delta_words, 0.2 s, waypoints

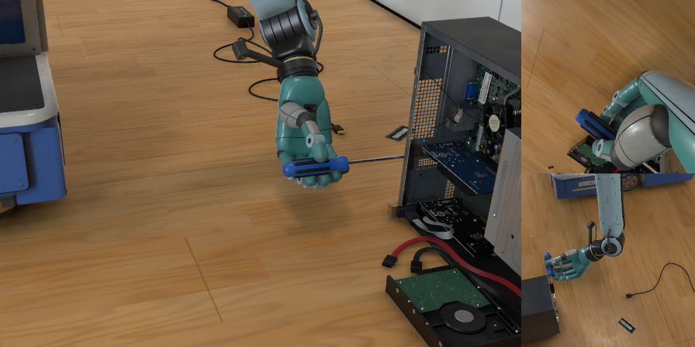R 93 481 925, 31 7 -95, -12 99 3, 18, tips 19 38 148, 27 74 149, 5 73 149, -15 70 144, -33 70 130. Camera 573, 1 47 88, 100 -3 0

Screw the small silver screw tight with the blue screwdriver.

R right 3 up 7 away 1 tipaway 7 tipleft 4 close 15t497519493i499489497m500495498r500497499l500500500
